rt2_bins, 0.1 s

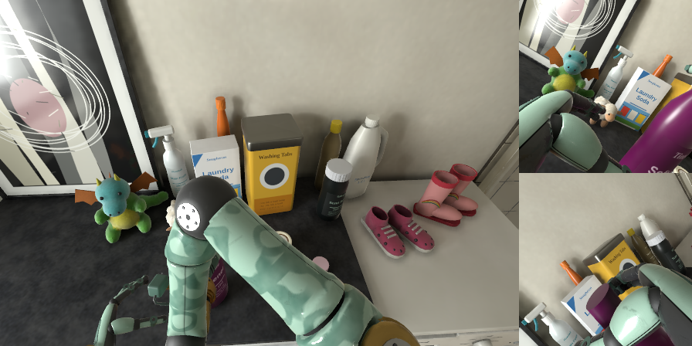R 425 -211 287, 98 -17 -11, -18 -98 0, 65, tips 12 1 104, 17 78 105, 3 78 105. L 428 -91 170, -17 -95 -26, -98 18 0, 81, tips 13 10 103, 18 -89 104, 3 -89 105. Camera 115 -63 717, 49 -56 -67, -75 -67 0

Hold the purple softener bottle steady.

0 128 128 128 128 128 128 47 128 128 128 128 128 128 128 128 128 128 128 128 128 128 128 0 128 128 128 128 128 128 128 128 128
